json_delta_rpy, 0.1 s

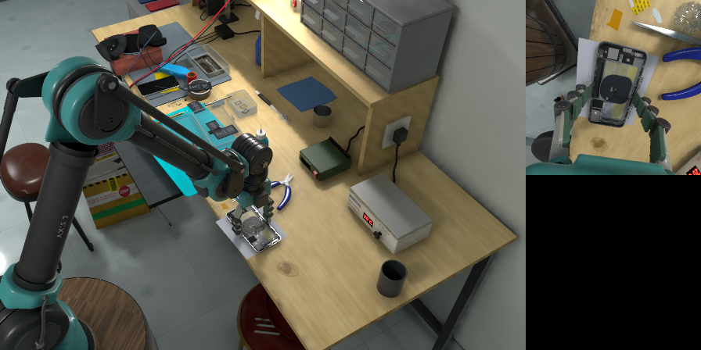R 518 434 16, 0 0 -100, 64 77 0, 77. Camera 764 -401 1107, -18 67 -72, 97 25 0

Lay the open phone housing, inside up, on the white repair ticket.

{"arm": {"position": {"x": -0.6, "y": 0.7, "z": 0.0}, "grip": 0.81}}
